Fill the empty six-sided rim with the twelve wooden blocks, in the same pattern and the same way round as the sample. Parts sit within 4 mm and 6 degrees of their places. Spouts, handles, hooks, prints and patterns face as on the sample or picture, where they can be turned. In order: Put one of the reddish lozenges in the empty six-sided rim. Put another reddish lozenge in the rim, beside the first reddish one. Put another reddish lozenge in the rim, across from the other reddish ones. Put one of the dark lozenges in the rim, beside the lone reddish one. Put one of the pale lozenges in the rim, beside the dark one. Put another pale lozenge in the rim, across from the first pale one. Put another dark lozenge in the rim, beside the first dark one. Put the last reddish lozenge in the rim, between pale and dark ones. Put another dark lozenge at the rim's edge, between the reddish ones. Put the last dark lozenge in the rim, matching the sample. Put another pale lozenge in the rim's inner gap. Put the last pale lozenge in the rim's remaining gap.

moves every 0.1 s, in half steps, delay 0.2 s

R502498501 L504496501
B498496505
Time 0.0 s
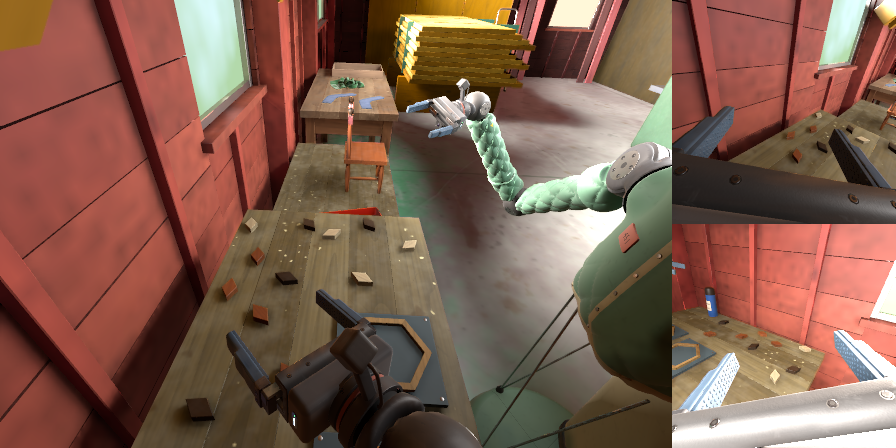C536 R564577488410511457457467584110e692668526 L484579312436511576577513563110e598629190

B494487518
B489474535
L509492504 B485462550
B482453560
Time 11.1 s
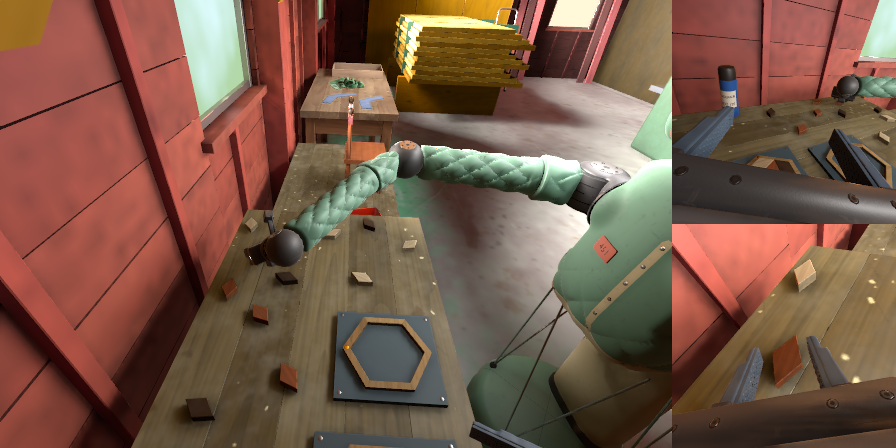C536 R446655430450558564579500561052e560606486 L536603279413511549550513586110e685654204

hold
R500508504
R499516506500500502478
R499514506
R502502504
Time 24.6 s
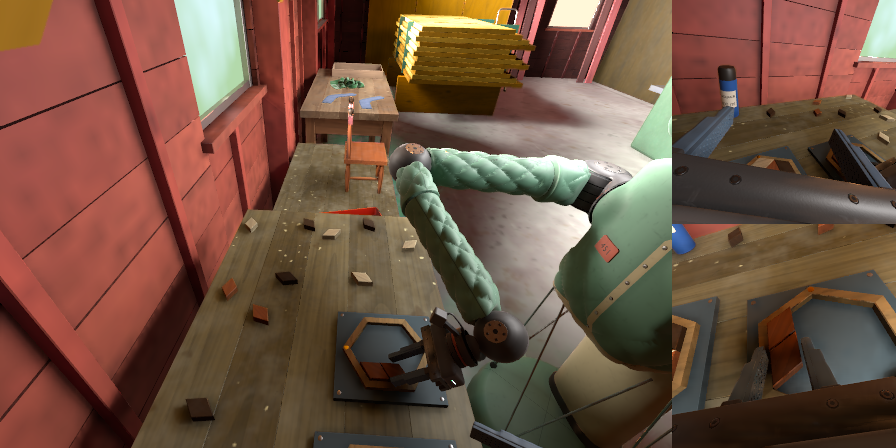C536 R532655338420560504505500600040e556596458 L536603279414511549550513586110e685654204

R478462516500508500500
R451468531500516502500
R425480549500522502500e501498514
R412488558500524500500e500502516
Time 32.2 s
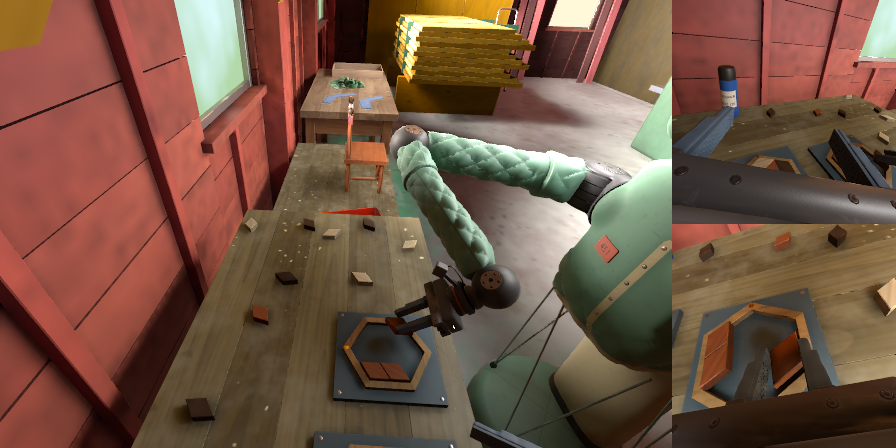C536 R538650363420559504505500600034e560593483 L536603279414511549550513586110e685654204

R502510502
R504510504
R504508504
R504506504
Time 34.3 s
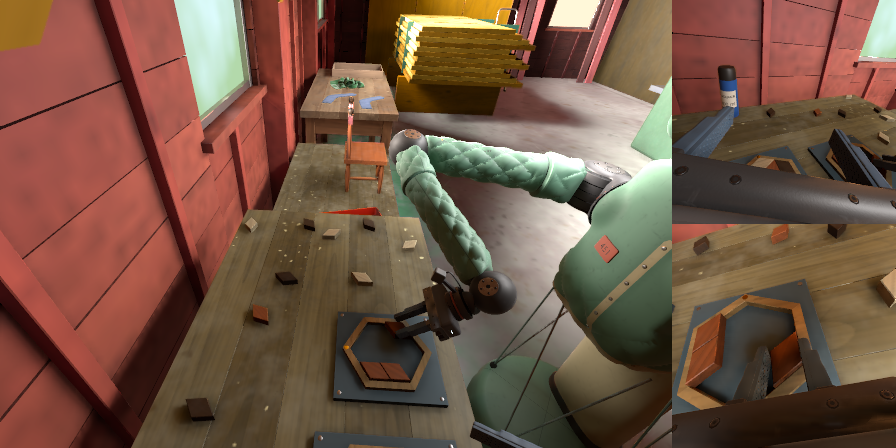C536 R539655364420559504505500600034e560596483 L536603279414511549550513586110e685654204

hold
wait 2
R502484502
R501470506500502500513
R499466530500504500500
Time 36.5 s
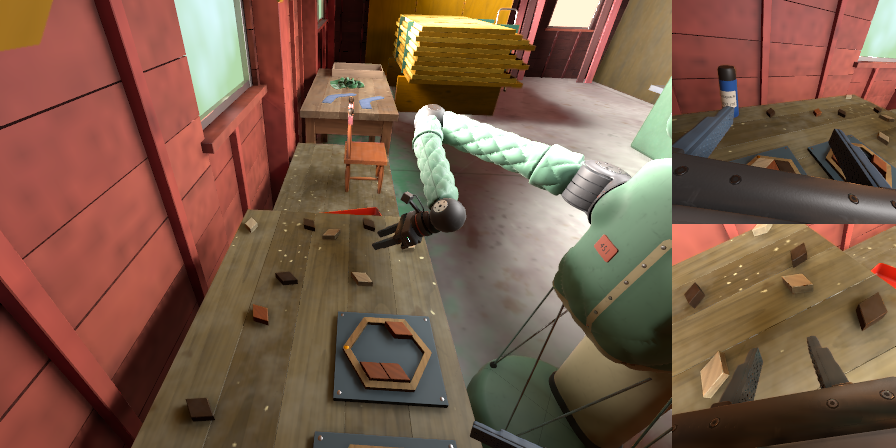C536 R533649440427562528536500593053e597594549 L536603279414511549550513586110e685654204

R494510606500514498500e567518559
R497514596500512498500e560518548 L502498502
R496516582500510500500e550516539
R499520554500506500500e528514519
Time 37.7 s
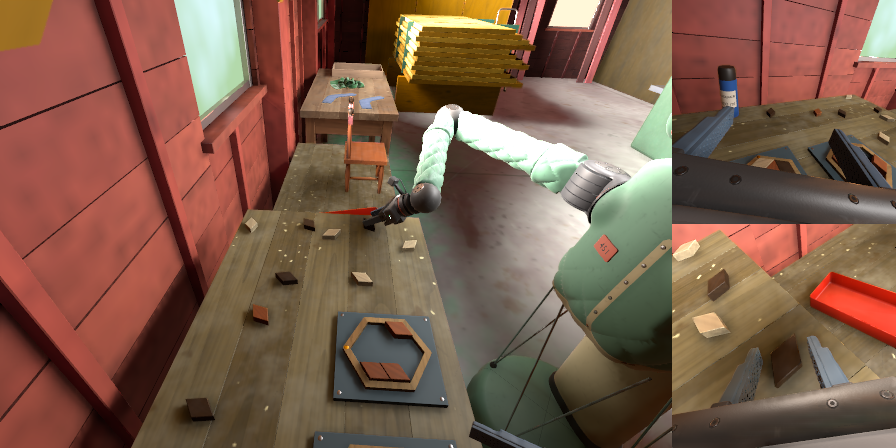C536 R532656472432563538549500587053e617600566 L536603279414511549550512586110e685654204

hold
R502498502
hold
hold
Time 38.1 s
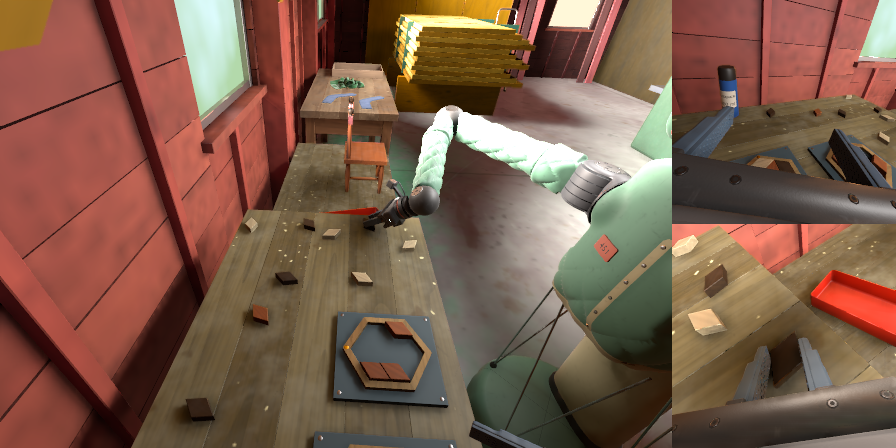C536 R531658472432563538549500587034e617601566 L536603279414511549550512586110e685654204

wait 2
R502478496
R502458484500496500500
R504448456500484500500e481476484
R505454430500472500500e476476482
R507464410500466500500e466478475
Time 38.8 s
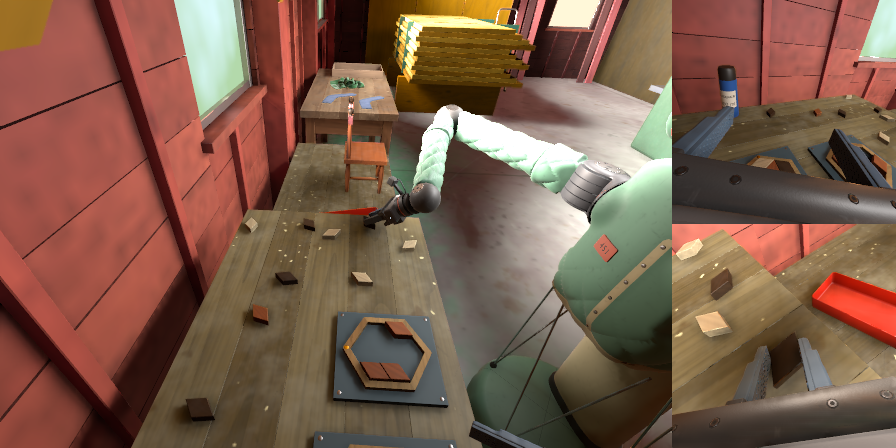C536 R531653470431563536547500589034e616598565 L535603279413511549550513586110e685654204

R507476404500464500500e463484472
R506482400498462500500e459490466
R506484398498462500500e457494466
R508488398500462500500e455492463
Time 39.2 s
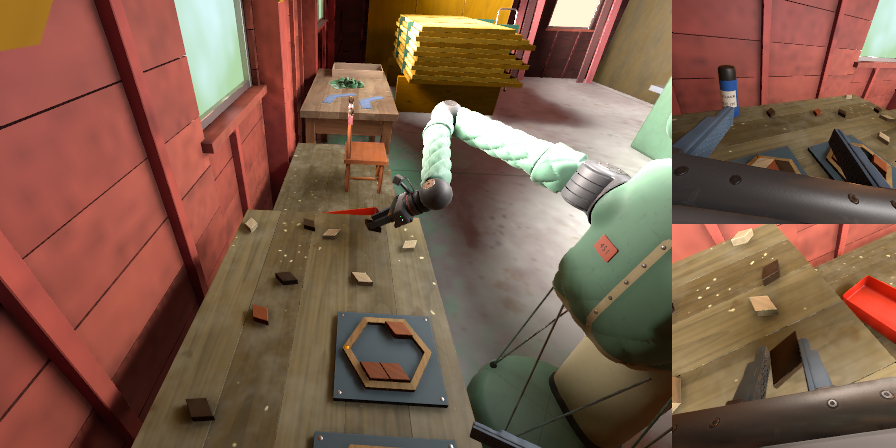C536 R532646450424563519524499597034e609594559 L535604279413511549550512586110e685654204

R508490398500462500500e456492461
R508492398498462500500e458494462
R508494398498462500500e456494455
R510494398498462500500e456498455
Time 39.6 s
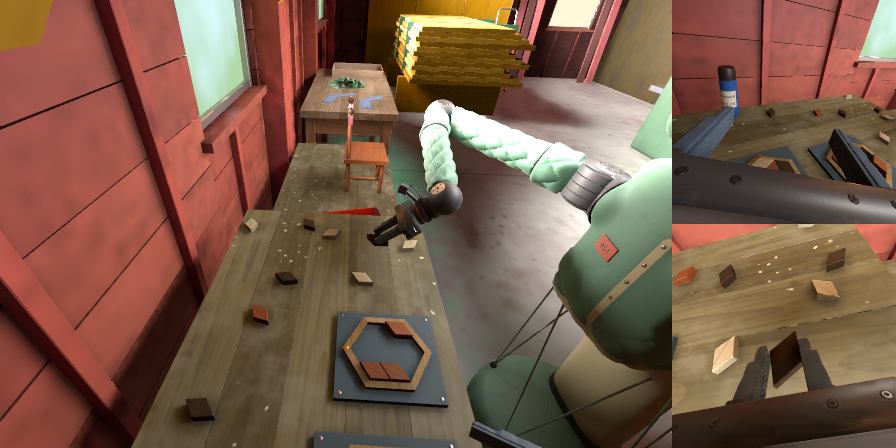C536 R533644428423563497496500600034e600592551 L535604279413511549550512586110e685654204

R510496400500464500500e454500453
R508498400500464500500e455496451
R508498400498462502500e459498452
R508496398498462502500e457496446
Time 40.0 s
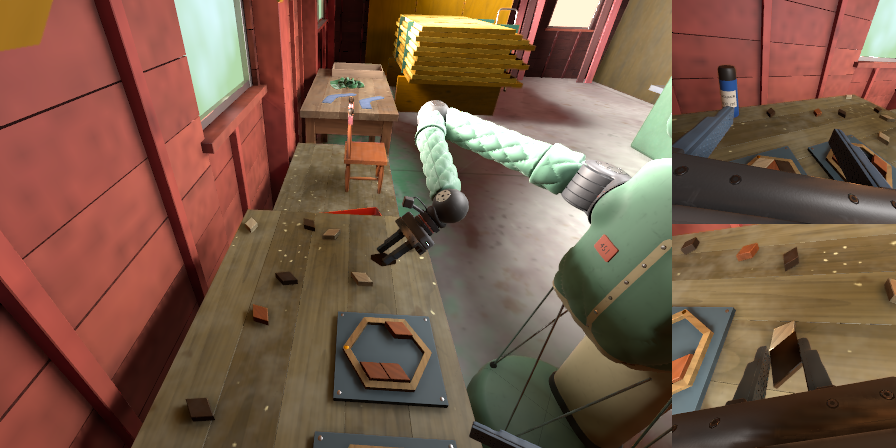C536 R535644407426564477470500595034e591590542 L535603279413511549550512586110e685654204

R510498398498462500500e457500446
R508500400500462500500e457500444
R510502398500462500500e456502437
R510504400500464500500e458496438
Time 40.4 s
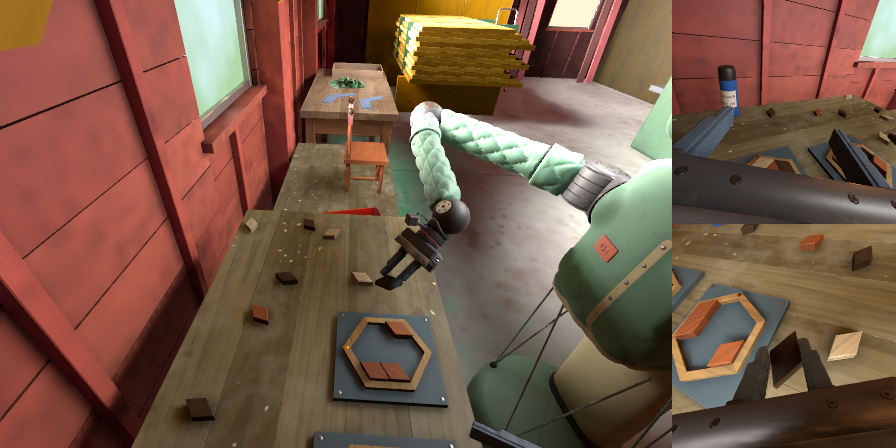C536 R536644385435563457445500583034e582589530 L535604279413511549550512586110e685654204

R510506400498464500500e459498432
R509508412498466500500e464502436
R507510426498470500500e469502443
R505514452500478500500e478504458
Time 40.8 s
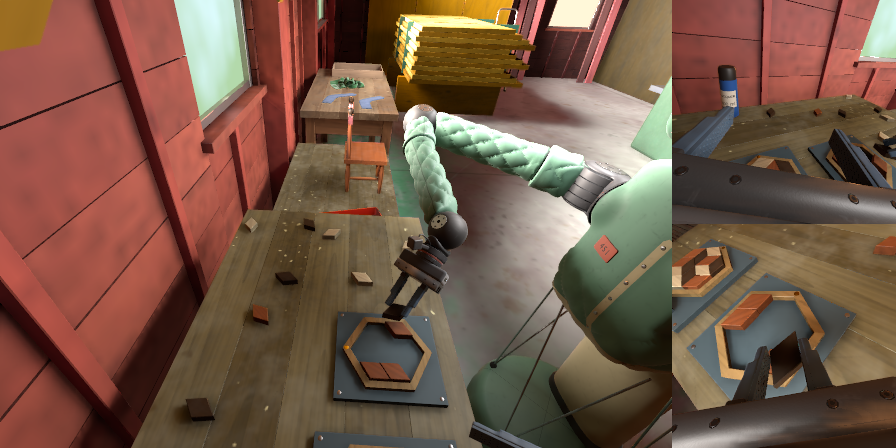C536 R538646363449563442425500566034e574588517 L535604279413511549550512586110e685654204

R504514476500486500500e486508475
R505508490e491508487
R502502500e495506491
R502498502e496504496
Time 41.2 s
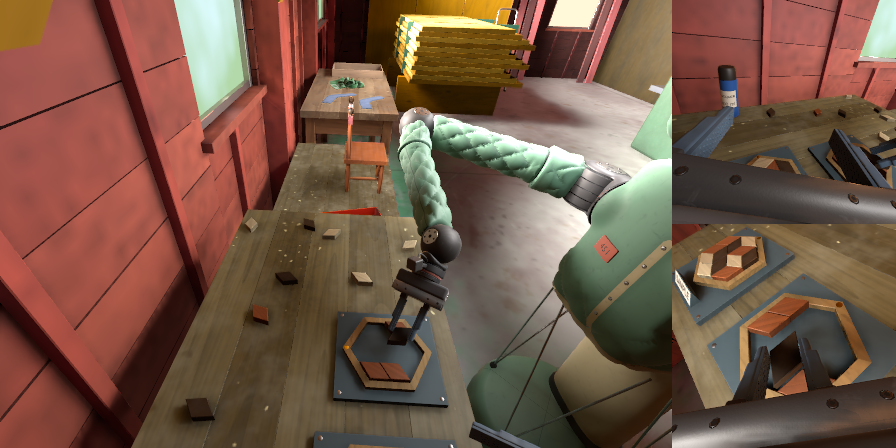C536 R538649354458563435416500555034e571589512 L535604279414511549550512586110e685654204

Re497502494
hold
hold
hold
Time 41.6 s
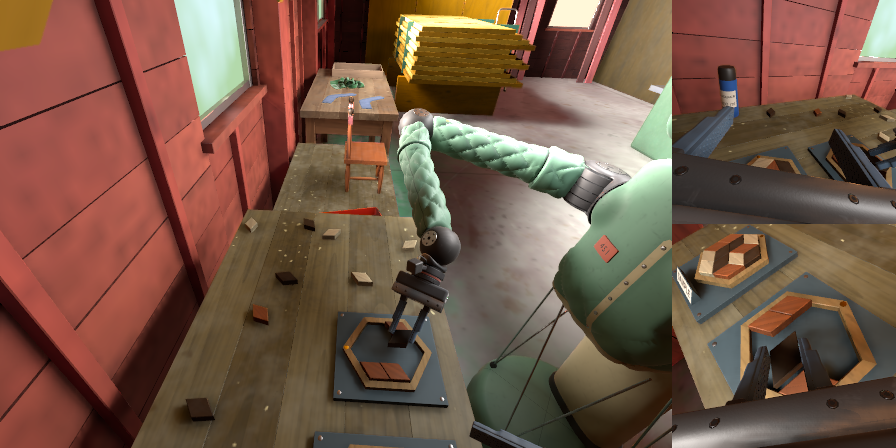C536 R538649353458563435416500555034e571588512 L536603279413511549550513586110e685654204

R502500502
R502502502500502500500
R502504502
R502506502
R504508502
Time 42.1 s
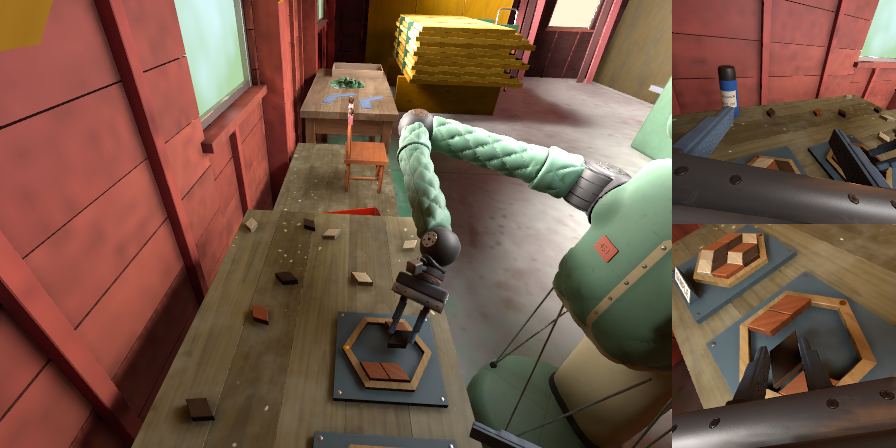C536 R538650353457563435417500555034e571589512 L536603279413511549550512586110e685654204

R504510502
R502510502
R502508502
R504508504
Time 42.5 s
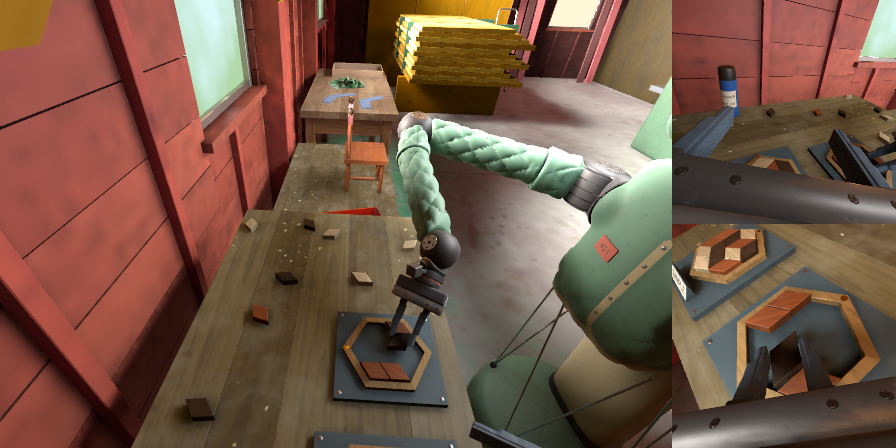C536 R538653354457563436417500555034e571592512 L536603279414511549550513586110e685654204

R506506505e497508494
R504506504e497506494
Re497504494
hold
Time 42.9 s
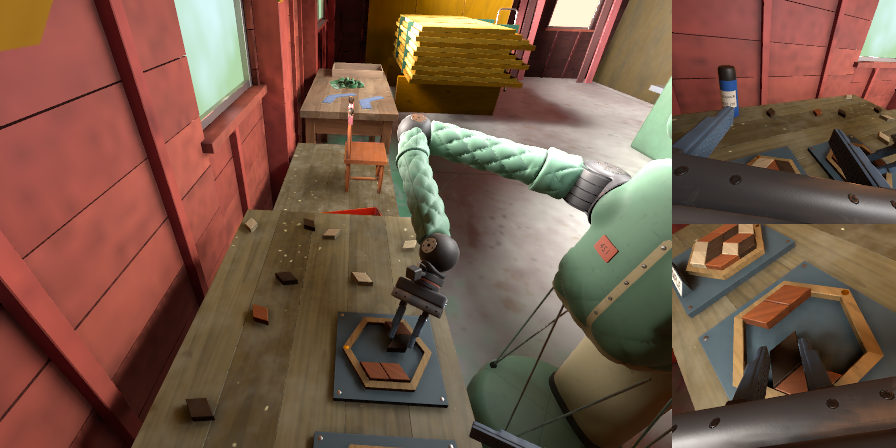C536 R539655354457563436417500555034e571593513 L536603279414511549550513586110e685654204

hold
R502500502500500500510
R502500502500500500507
hold
hold
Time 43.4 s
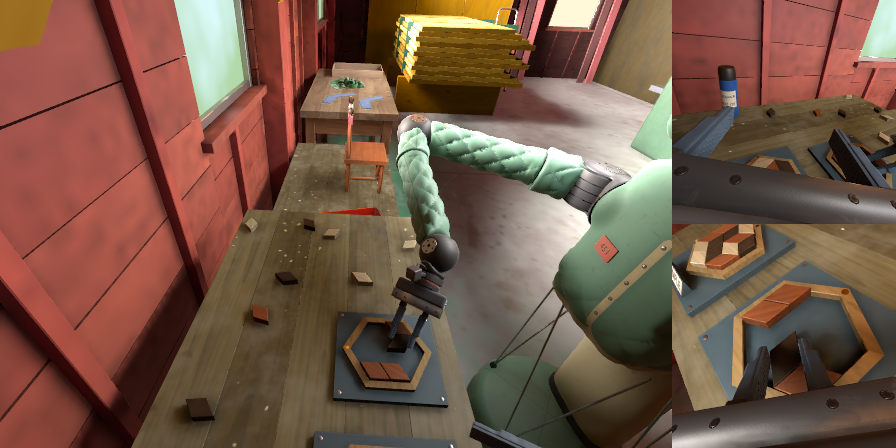C536 R539655354457563435417500555037e571594513 L536603279414511549550512586110e685654204

hold
hold
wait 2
R502480502
R502460502500500500512e501474492
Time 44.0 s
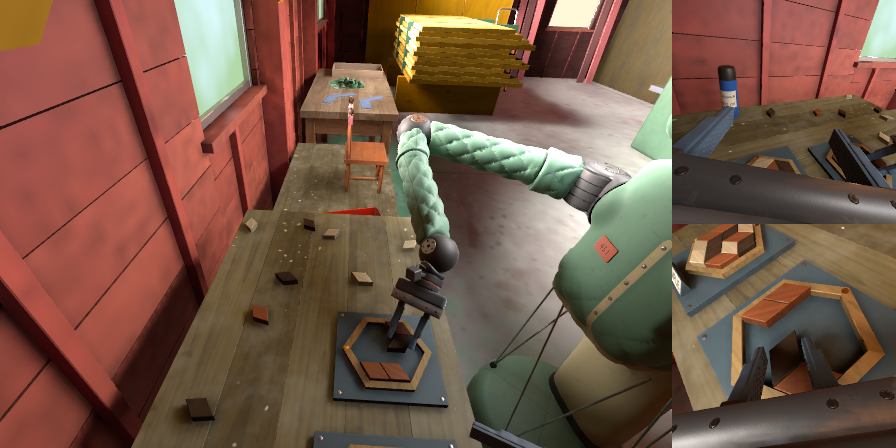C536 R539655354457563435417500555041e571594513 L536603279413511549550513586110e685654204

R504440502e505456494
R504426502500498500500e510440501
R505410509500496500500e518432506
R506394519500496500500e527426515
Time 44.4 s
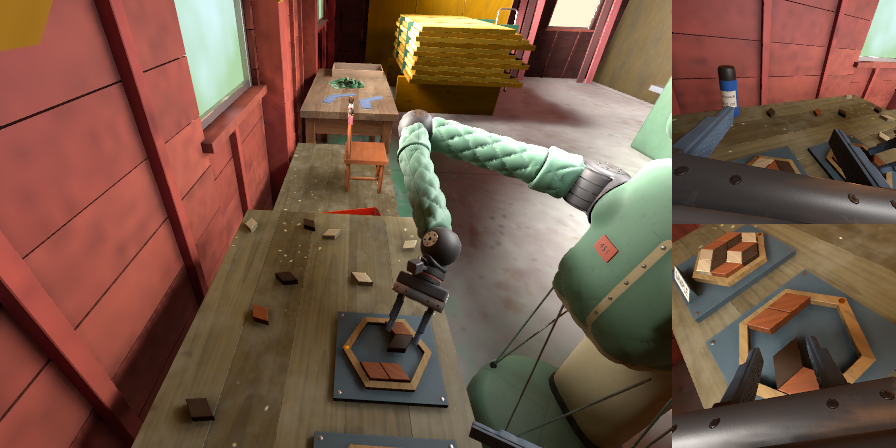C536 R539647354457563435417500555053e572585513 L535603279413511549550513586110e685654204

R511396533500496500500e535432530
R513400548500496500500e544438545
R518410566498496500500e553454557
R522424579500496500500e558470568
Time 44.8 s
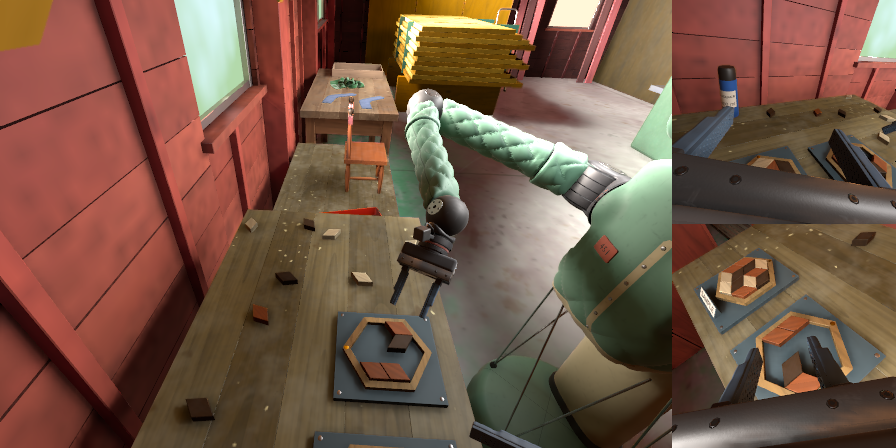C536 R540626359459563434415500553053e581570520 L536603279414511549550512586110e684654204

R525442591500496500500e563488577
R525456595500494500500e566502583
R526468601e570516585
R528478605500496500500e574528588
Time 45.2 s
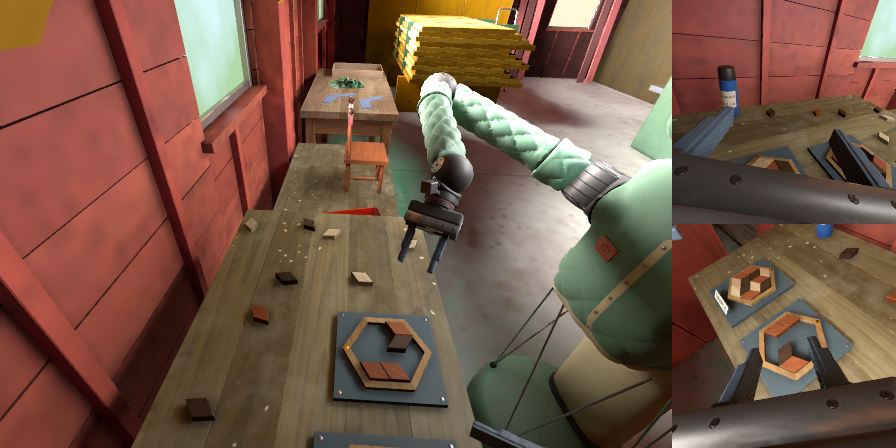C536 R544611376461563433414500550053e595565538 L536603279414511549550513586110e685654204

R530490607500496500500e576538586
R530500605500494500500e578546582
R530510605e581554578
R526518603500496500500e581556570
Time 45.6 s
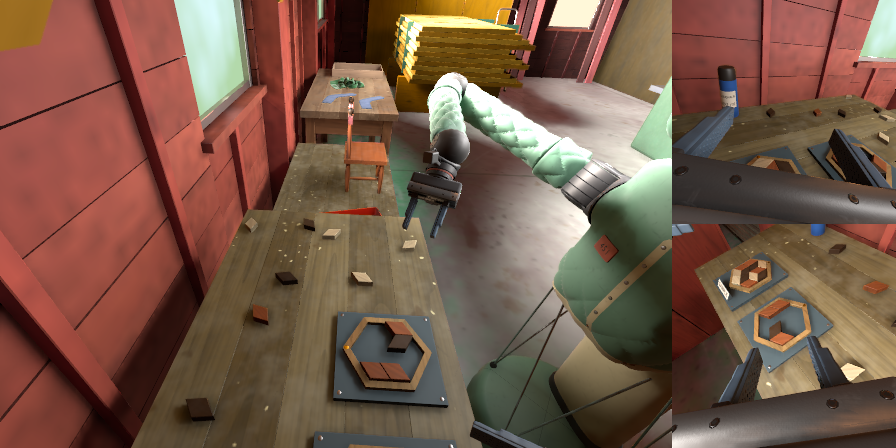C536 R550608398463563431412500547053e614573558 L536603279414511549550513586110e685654204

R526528603500496500500e586558567
R526536599500496498500
R527548593500496498500
R523562589500494500500
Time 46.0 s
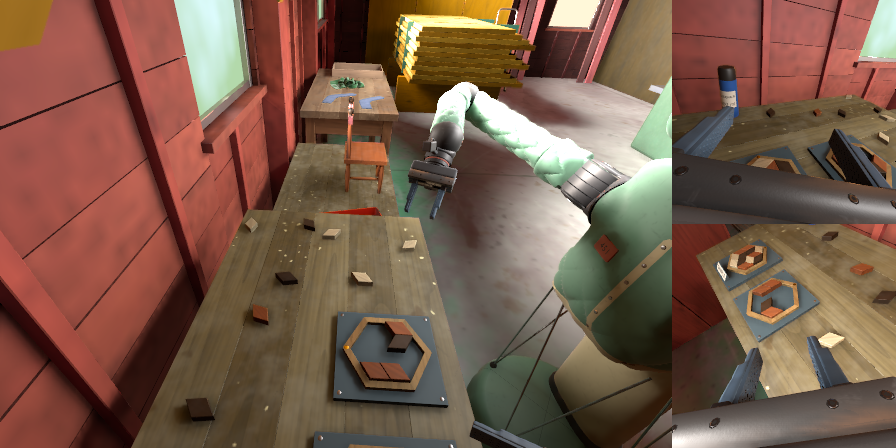C536 R556613420465562430411500545053e633585573 L536603279414511549550513586110e685654204

R521576576
R516584560502496500500
R514594546502496500500e539538516
R509600533500496500500e527526511
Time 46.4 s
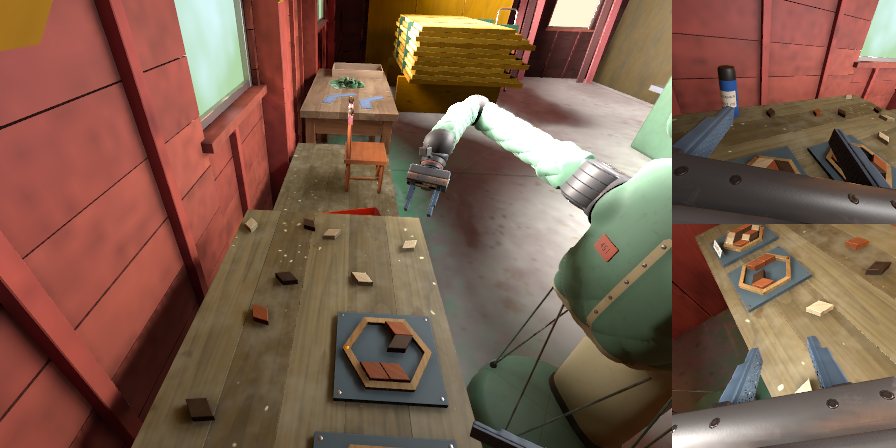C536 R560627437467562429409500542053e649598581 L536603279414511549550513586110e685654204

R506594519500496500500
R503582510
R504558502500498500500
R504538500500498500500
